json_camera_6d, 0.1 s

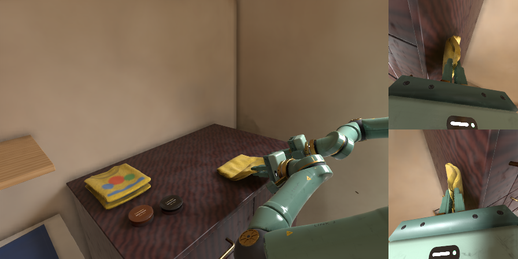R 312 104 852, -70 26 66, 40 91 7, 8. L 214 143 767, -48 16 86, -30 -95 1, 6. Base. Camera 487, -6 -94 -35
{"right": {"position": [0.312, 0.104, 0.852], "rotation": [0.588, -0.315, 0.745, 0.399, 0.914, 0.072], "gripper": 0.008}, "left": {"position": [0.214, 0.143, 0.767], "rotation": [-0.828, 0.250, -0.502, -0.296, -0.955, 0.013], "gripper": 0.006}, "base": [0.000, 0.000, 0.000]}

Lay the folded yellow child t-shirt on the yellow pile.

{"right": {"position": [0.308, 0.091, 0.851], "rotation": [0.588, -0.318, 0.744, 0.411, 0.909, 0.064], "gripper": 0.007}, "left": {"position": [0.210, 0.130, 0.765], "rotation": [-0.828, 0.247, -0.503, -0.304, -0.952, 0.033], "gripper": 0.006}, "base": [0.000, 0.000, 0.000]}
